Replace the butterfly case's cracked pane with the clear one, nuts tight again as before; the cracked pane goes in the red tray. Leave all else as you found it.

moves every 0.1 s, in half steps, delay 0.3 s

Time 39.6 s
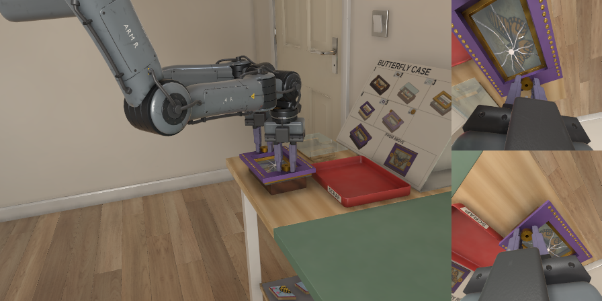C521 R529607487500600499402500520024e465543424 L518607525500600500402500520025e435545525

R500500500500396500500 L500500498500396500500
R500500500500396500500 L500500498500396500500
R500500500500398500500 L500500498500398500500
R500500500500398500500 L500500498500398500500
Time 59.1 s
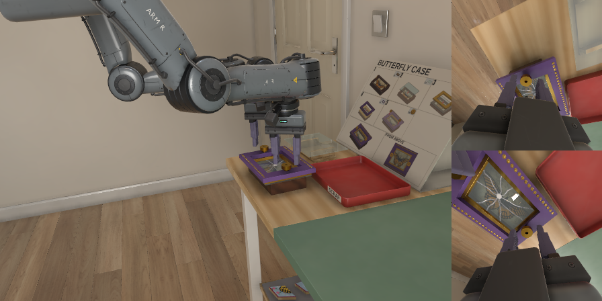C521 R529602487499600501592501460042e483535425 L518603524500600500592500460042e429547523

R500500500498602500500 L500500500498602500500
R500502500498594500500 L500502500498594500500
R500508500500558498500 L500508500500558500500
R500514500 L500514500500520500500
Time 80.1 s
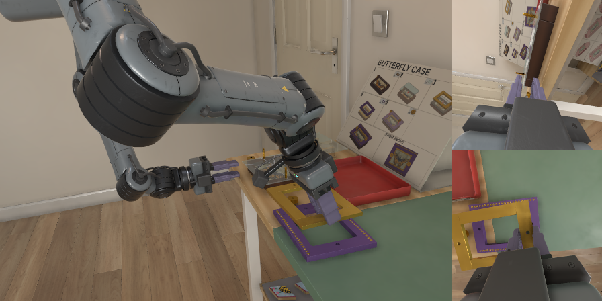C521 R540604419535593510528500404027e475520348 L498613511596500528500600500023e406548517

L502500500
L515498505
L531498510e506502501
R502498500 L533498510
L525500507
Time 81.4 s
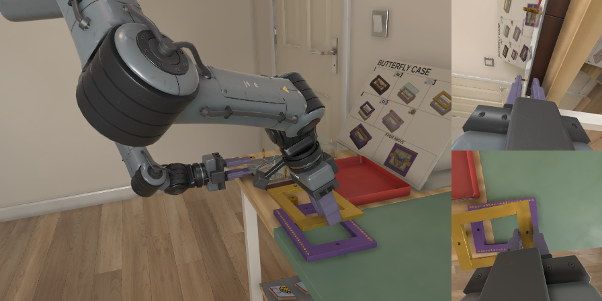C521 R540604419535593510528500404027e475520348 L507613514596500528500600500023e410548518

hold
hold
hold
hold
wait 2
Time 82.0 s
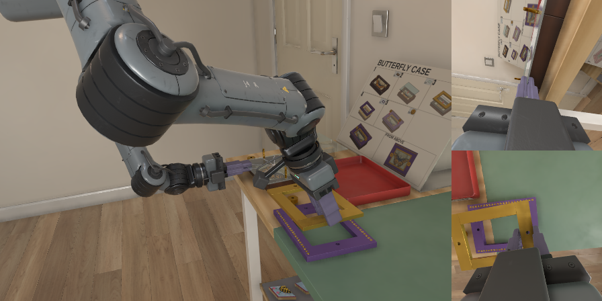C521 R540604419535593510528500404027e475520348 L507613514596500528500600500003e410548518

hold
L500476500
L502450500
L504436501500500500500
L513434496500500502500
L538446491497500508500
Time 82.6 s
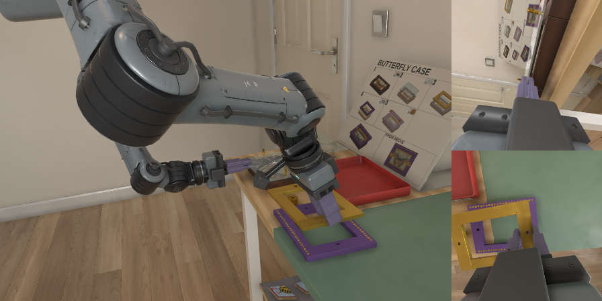C521 R540604419535593510528500404027e475520348 L507611514596500528500600500002e408548520

L566460485496502513500
L587474479495502517500
L596486476494504521500
L596492474494504523500
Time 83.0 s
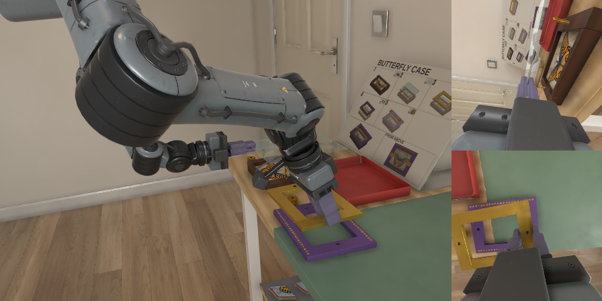C521 R540604419535593510528500404027e475520348 L513597513596506528494600498002e403547532

L596496476492504523500
L598500477492502523500
L598502477494502523500e579494479
L594504476494504523500
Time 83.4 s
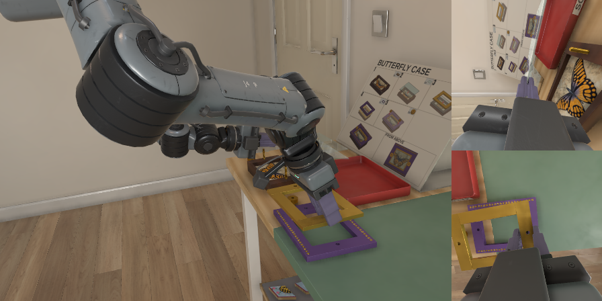C521 R540604419535593510528500404027e475520347 L531594508594521525480598496002e414547533

L587504479492504521500
L566504483493502515500
L543502487496502509500
L519502493499502506500
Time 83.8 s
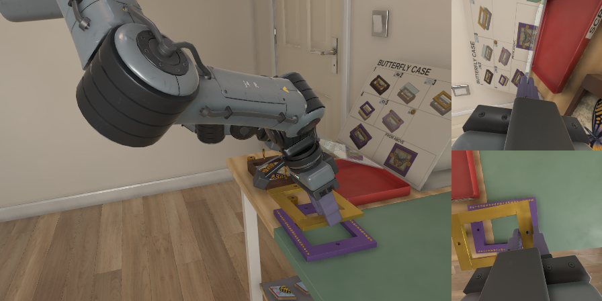C521 R540604419535593510528500404027e475520347 L554595502589540522461591491002e430546528

hold
hold
L500518502
L502534502
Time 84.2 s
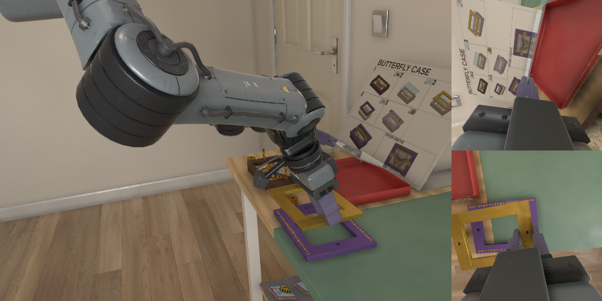C521 R540604419535593510528500404027e475520347 L563595500586547520454588490002e440544524

L500538500
L500534500
L500526500
L500518500500500500520
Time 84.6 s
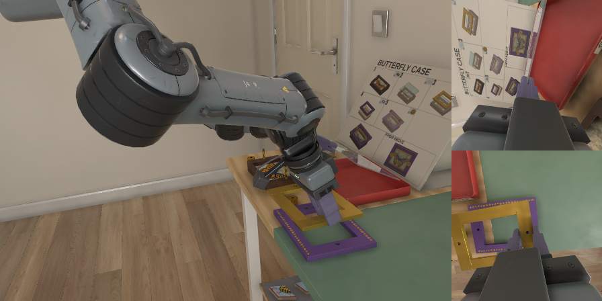C521 R540604419535593510528500404027e475520347 L563600500586547520454588490002e440543523

hold
L500502500
hold
hold
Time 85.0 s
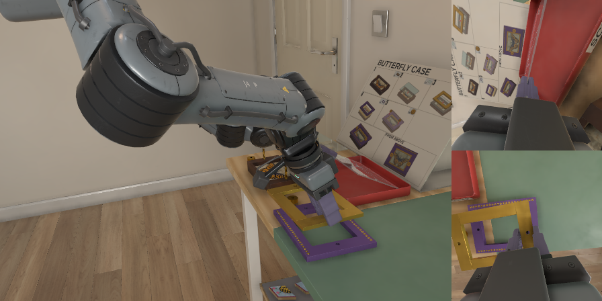C521 R540604419535593510528500404027e475520347 L563606500586547520454588490002e442543520

hold
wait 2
L498508500497500508500
L496518499495500515500
L496524499496500524500
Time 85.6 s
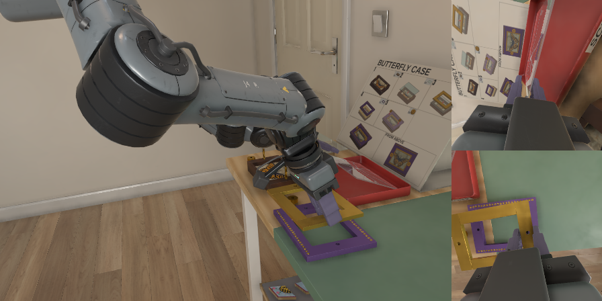C521 R540604419535593510528500404027e475520347 L563605500586547520454588490022e442543520

L494530497495500528500
L492532497493500529500
L492530499493500529500
L496520501494500521500
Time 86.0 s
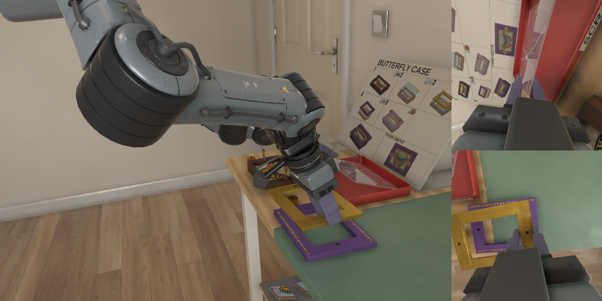C521 R540604419535593510528500404027e475520347 L562609500580556518445583487022e443543521

L498514500496500513500
L496508497499500508500
hold
hold
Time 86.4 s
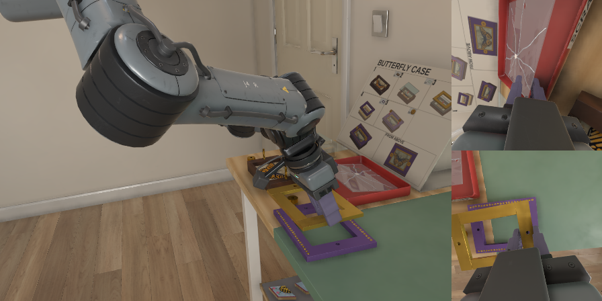C521 R540604419535593510528500404027e475520347 L561615500569571516431570484022e446541520

hold
hold
hold
hold
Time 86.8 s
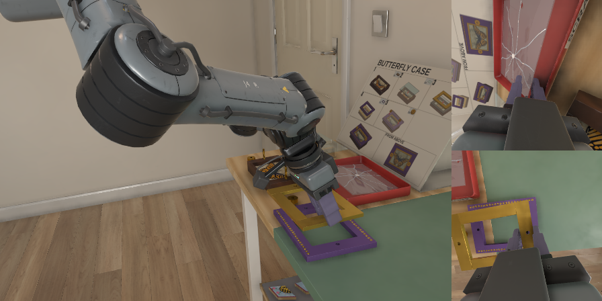C521 R540604419535593510528500404027e475520347 L560616499565574515428567483022e447541519

hold
hold
L494490499
L488480498
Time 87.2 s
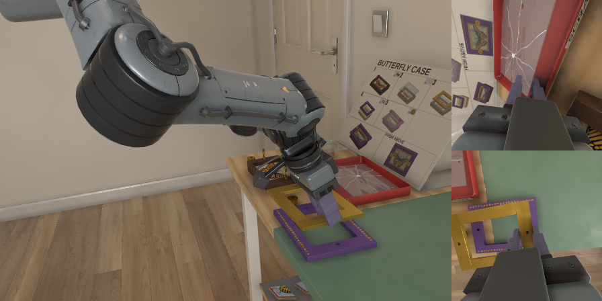C521 R540604419535593510528500404027e475520347 L560616499565574515428567483022e447541519

L486474500
L489468506501500496500
L491452519502498490500
L486442534505498485532
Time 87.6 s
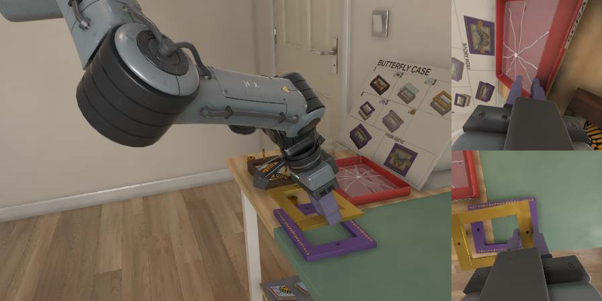C521 R540604419535593510528500404027e475520347 L559614499565574515428567483022e445542520

L478446557508498479500
L468460578507498475500
L462476587507498473500
L462486591507498475500
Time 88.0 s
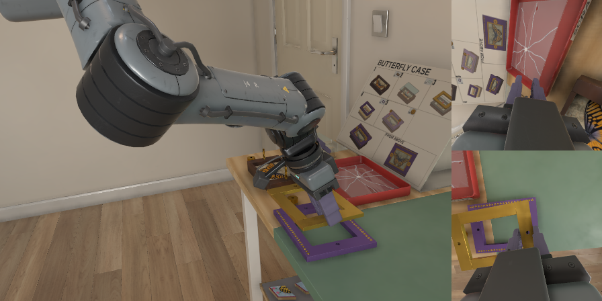C521 R540604419535593510528500404027e475520347 L556604503570569517432572484022e438544527

L462490591507498475500
L461492593507498475500
L460496590507500475500
L462500587508500475500
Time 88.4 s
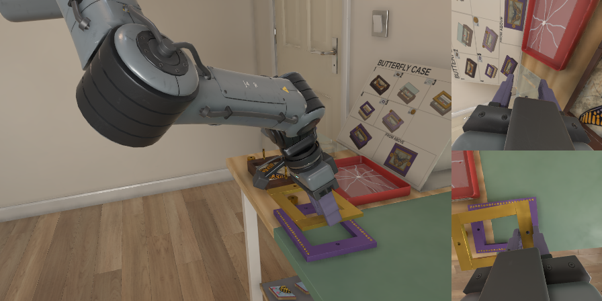C521 R540604419535593510528500404027e475520347 L549597521581554521447584487054e425545541

L477526571509498473500
L493552550507498473500
L502552523503498480500
L505538507502498488500
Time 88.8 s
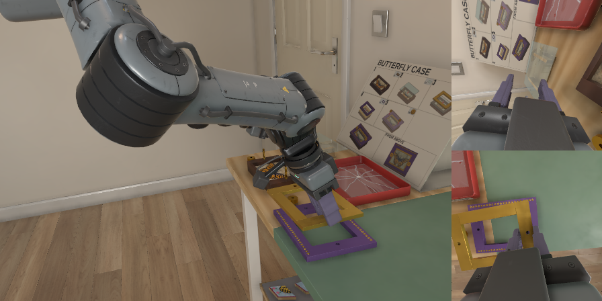C521 R540604419535593510528500404027e475520347 L540596541590537524464593491054e414542552

L504520501
L500508500500500498500
hold
hold
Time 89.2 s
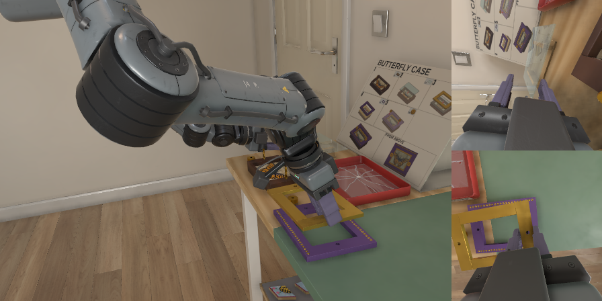C521 R540604419535593510528500404027e475520347 L540605548594522526478597494054e418544546

L516502503
L527506507
L531504508
L525506507
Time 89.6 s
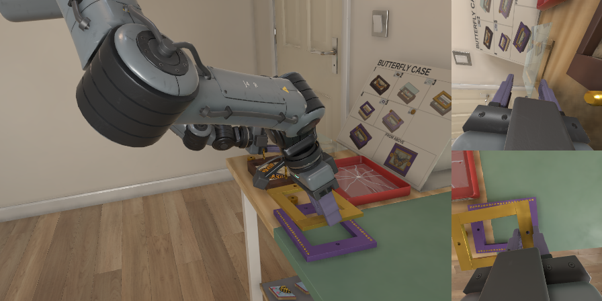C521 R540604419535593510528500404027e475520347 L540607548594521526480598494054e418545545

hold
L504500501
hold
L500500500500500500460
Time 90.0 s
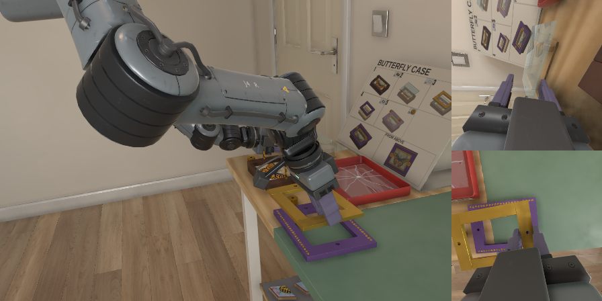C521 R540604419535593510528500404027e475520347 L546608549594521526480598494054e424545543

L500500500500500500460
L500500500500500500460
hold
L500500500500500500460
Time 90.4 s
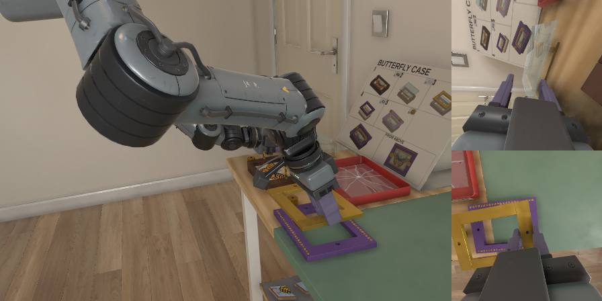C521 R540604419535593510528500404027e475520347 L546608550594521526480598494054e425545543

hold
hold
hold
hold
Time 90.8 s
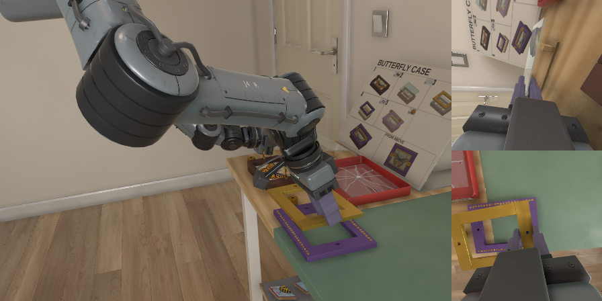C521 R540604419535593510528500404027e475520347 L546608550594521526480598494005e425545543

hold
L494474499500500498500
L485450493503500494500
L465444482503500492500
L446448462502500490500
L432466447502498490500
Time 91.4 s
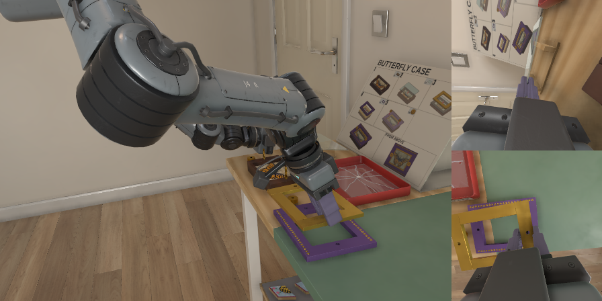C521 R540604419535593510528500404027e475520347 L546606549594520526480598494002e423544544

L428486438504498491500
L429496431504500489500
L434498425502500488500
L441502420502500490500
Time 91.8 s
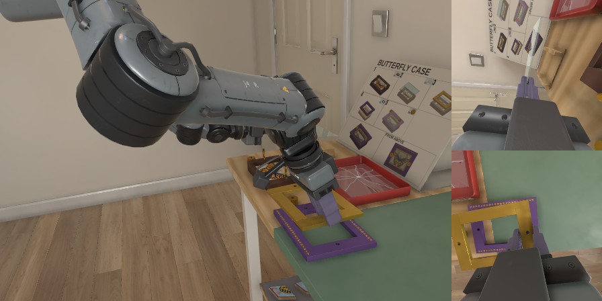C521 R540604419535593510528500404027e475520347 L535596542595515527486599496002e411544547

L446504415504500491500
L450506416502500490500
L457508421501500492500
L469516444501500494500
